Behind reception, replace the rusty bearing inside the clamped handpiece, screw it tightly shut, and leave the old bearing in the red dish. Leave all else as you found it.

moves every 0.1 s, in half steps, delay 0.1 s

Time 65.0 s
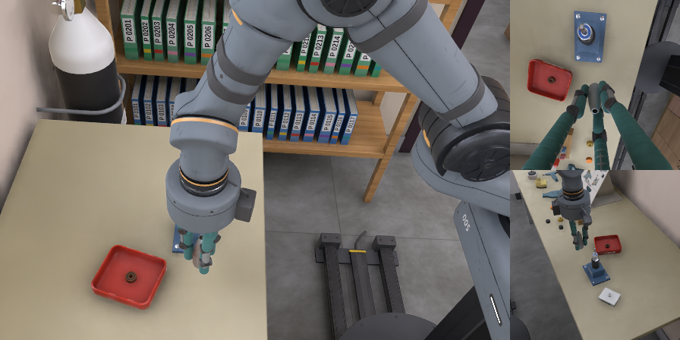C549 R493671354499600500567501574025e524547356

R489420552500494500500
R487434563501494499500
R484452572501494499500
R484480566500494500500
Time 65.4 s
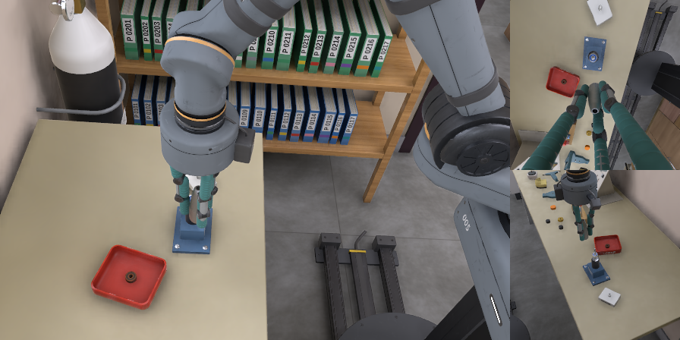C549 R491654364499600500564501577025e534540363

R488502556500494500500
R491520537500494500500
R494532519500492500500
R499536507501492501500
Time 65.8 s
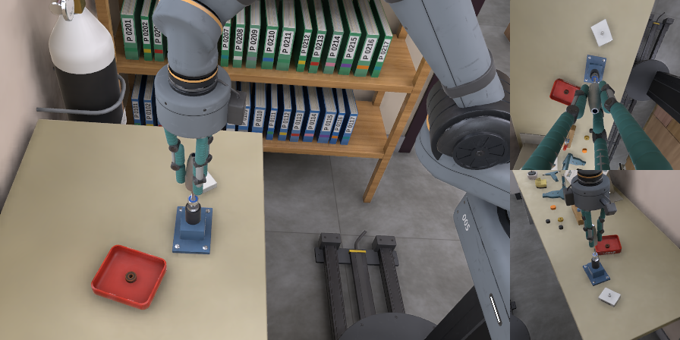C549 R488653376500600499560501580025e533542370

R501532501501494501500
R500526500500494500500
R500522500500494500500
R500514500
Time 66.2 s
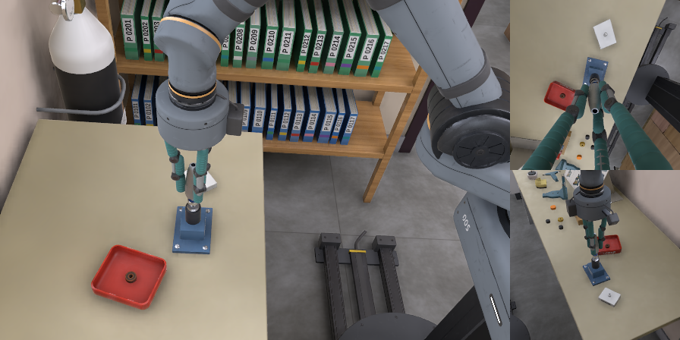C549 R488660377500600500555500583025e529545371

hold
hold
hold
hold
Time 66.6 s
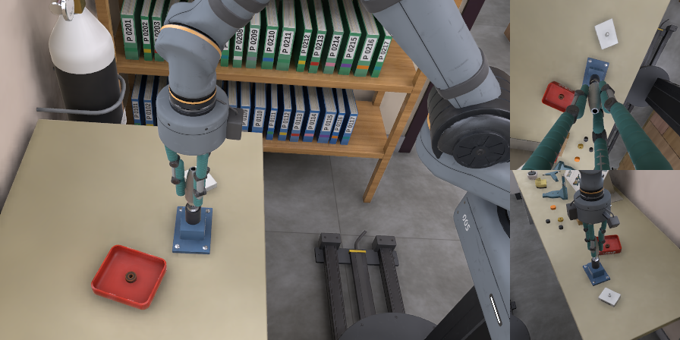C549 R488662377500600500554500584025e529546372

R500502500
R500504500
R499506499
R500506500
R500504500
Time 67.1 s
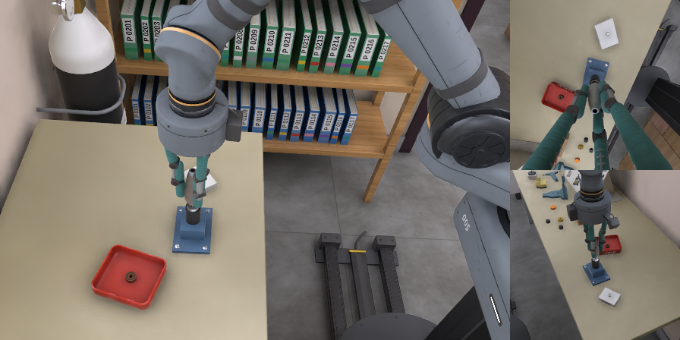C549 R488663377500600500554500584025e528547372

R500504500
R500506500
R500506500
R500508500
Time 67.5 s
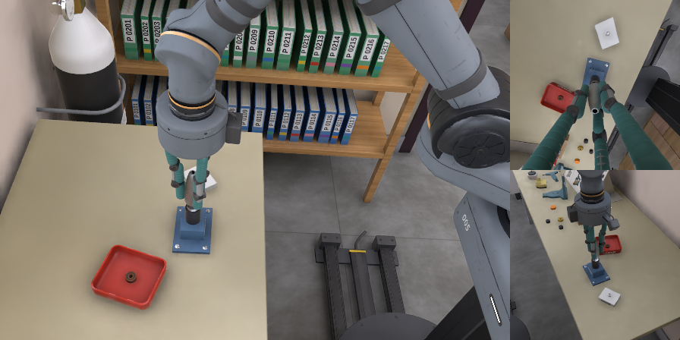C549 R488664377500600500554500584025e527547372

R500510500
R500510500
R500510500
R500510500
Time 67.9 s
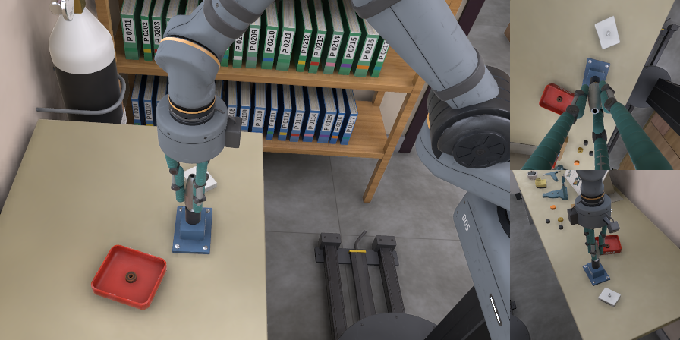C549 R488666377500600500554500584025e526548372

R500510500
R500510500
R500510500
R500496500
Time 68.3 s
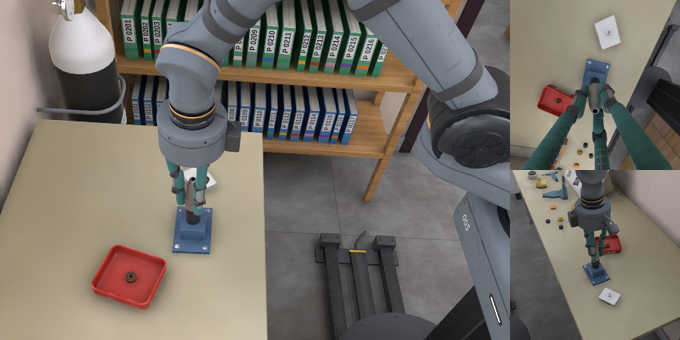C549 R488669377500600500554500584026e525550372

hold
hold
hold
hold
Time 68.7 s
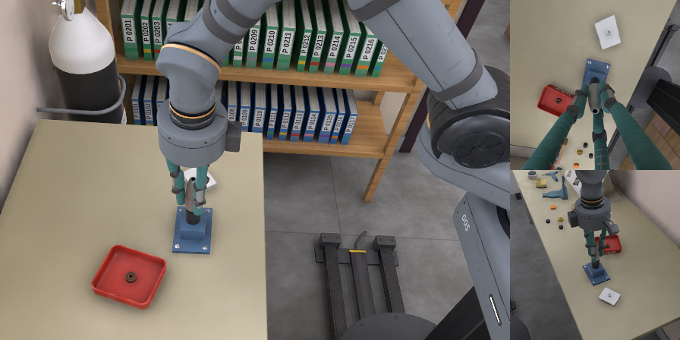C549 R488669377500600500554500584025e525550372

hold
R500500500
R500502500500508500500
R500502500500546500500
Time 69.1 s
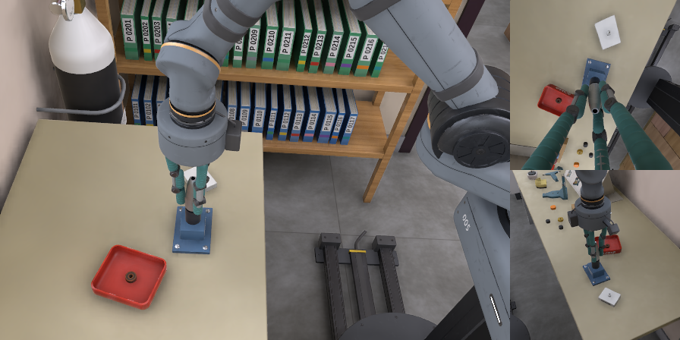C549 R488668377500600500554500584025e525549372

R500500500500586500500
R500500500500604500500
R499498499500606500500
R499498499500608500500
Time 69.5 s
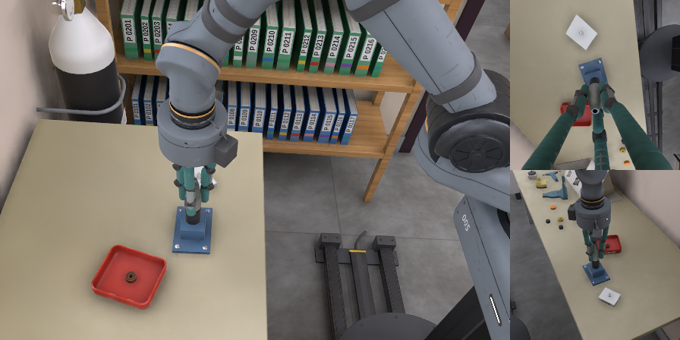C549 R488669377500600500590500544026e525549371

R500498500500608500500
R500498500500606500500
R500498500500608500500
R501498499500608500500
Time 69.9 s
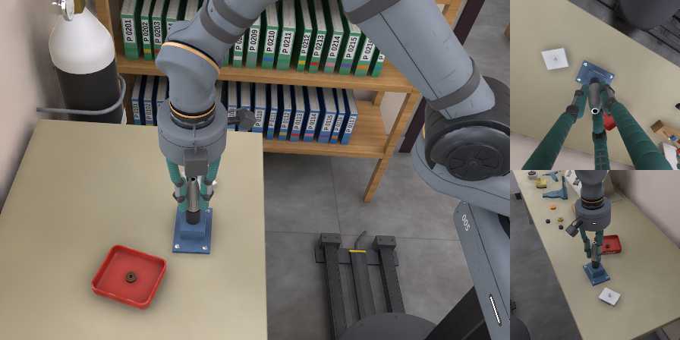C549 R488669377500600500589500455026e524549370

R501498499500608500500
R501498499500606500500
R501498499500608500500
R501500499500608500500
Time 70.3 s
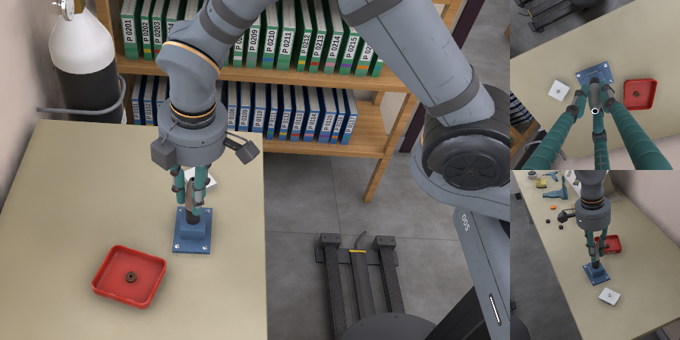C549 R488669378499600500537500407026e524549369

R501500499500608500500
R501500499501608499500
R500500497501608499500
R500500497500608500500
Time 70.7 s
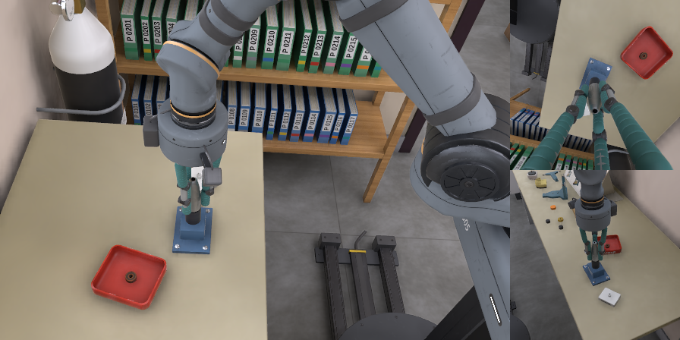C549 R488669378499600500457499410026e523549367

R500500497500608500500
R500500497500606500500
R500500497500608500500
R500500497499608499500
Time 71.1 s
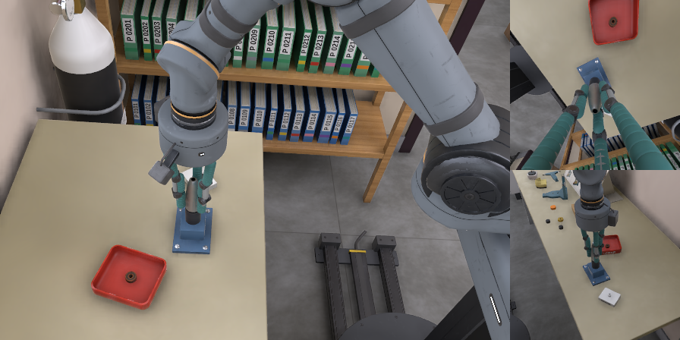C549 R488669378499600500402499481025e523549365

R500500497499606499500
R500500497500606500500
R500500497500608500500
R500500497499608499500
